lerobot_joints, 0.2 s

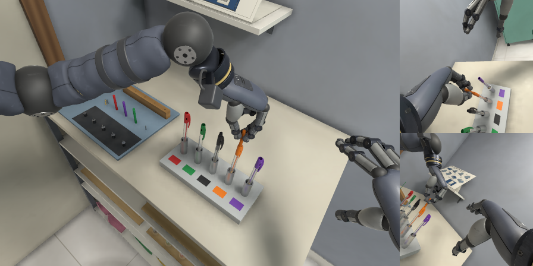R joints 27 78 -49 110 22 15 48, 537 -258 240, 55 48 -68, 51 45 73, 96, tips 15 -12 123, 21 106 124, 4 106 125, -13 107 122, -28 104 102. L joints 50 9 -50 97 37 -80 15, 546 -67 206, 4 -4 -100, -71 71 -6, 0, tips 15 -40 125, 24 -55 125, 6 -54 125, -10 -40 65, -21 -39 58. Torso joints 817. Base. Camera 214 -182 553, 58 38 -72, 61 -79 8
{"right_j1.pos": 27.1, "right_j2.pos": 77.5, "right_j3.pos": -48.9, "right_j4.pos": 109.9, "right_j5.pos": 21.5, "right_j6.pos": 14.6, "right_j7.pos": 47.9, "right_grip.pos": 100, "right_thumb_x.pos": 15.0, "right_thumb_y.pos": -12.1, "right_thumb_z.pos": 123.1, "right_index_x.pos": 21.1, "right_index_y.pos": 105.7, "right_index_z.pos": 124.2, "right_middle_x.pos": 4.0, "right_middle_y.pos": 106.4, "right_middle_z.pos": 125.3, "right_ring_x.pos": -12.5, "right_ring_y.pos": 106.7, "right_ring_z.pos": 121.6, "right_little_x.pos": -28.2, "right_little_y.pos": 104.4, "right_little_z.pos": 102.2, "left_j1.pos": 49.9, "left_j2.pos": 9.4, "left_j3.pos": -50.2, "left_j4.pos": 96.8, "left_j5.pos": 37.4, "left_j6.pos": -79.7, "left_j7.pos": 14.9, "left_grip.pos": 0, "left_thumb_x.pos": 14.6, "left_thumb_y.pos": -40.3, "left_thumb_z.pos": 124.6, "left_index_x.pos": 24.2, "left_index_y.pos": -54.6, "left_index_z.pos": 125.4, "left_middle_x.pos": 6.2, "left_middle_y.pos": -53.6, "left_middle_z.pos": 125.0, "left_ring_x.pos": -9.5, "left_ring_y.pos": -40.5, "left_ring_z.pos": 64.6, "left_little_x.pos": -21.3, "left_little_y.pos": -38.9, "left_little_z.pos": 58.2, "t1.pos": 816.7, "forward.pos": 0.0, "left.pos": 0.0, "turn_left.pos": 0.0}

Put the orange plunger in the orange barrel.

{"right_j1.pos": 27.1, "right_j2.pos": 77.5, "right_j3.pos": -48.9, "right_j4.pos": 110.0, "right_j5.pos": 21.5, "right_j6.pos": 14.6, "right_j7.pos": 47.9, "right_grip.pos": 100, "right_thumb_x.pos": 14.9, "right_thumb_y.pos": -12.0, "right_thumb_z.pos": 123.1, "right_index_x.pos": 21.1, "right_index_y.pos": 105.6, "right_index_z.pos": 124.3, "right_middle_x.pos": 3.9, "right_middle_y.pos": 106.3, "right_middle_z.pos": 125.3, "right_ring_x.pos": -12.6, "right_ring_y.pos": 106.7, "right_ring_z.pos": 121.6, "right_little_x.pos": -28.2, "right_little_y.pos": 104.3, "right_little_z.pos": 102.2, "left_j1.pos": 49.5, "left_j2.pos": 9.5, "left_j3.pos": -50.3, "left_j4.pos": 96.7, "left_j5.pos": 37.1, "left_j6.pos": -79.1, "left_j7.pos": 14.7, "left_grip.pos": 0, "left_thumb_x.pos": 14.6, "left_thumb_y.pos": -41.8, "left_thumb_z.pos": 124.3, "left_index_x.pos": 23.9, "left_index_y.pos": -53.6, "left_index_z.pos": 125.0, "left_middle_x.pos": 6.2, "left_middle_y.pos": -52.8, "left_middle_z.pos": 124.7, "left_ring_x.pos": -9.6, "left_ring_y.pos": -40.5, "left_ring_z.pos": 65.3, "left_little_x.pos": -21.0, "left_little_y.pos": -38.9, "left_little_z.pos": 58.8, "t1.pos": 816.7, "forward.pos": 0.1, "left.pos": 0.0, "turn_left.pos": 0.0}
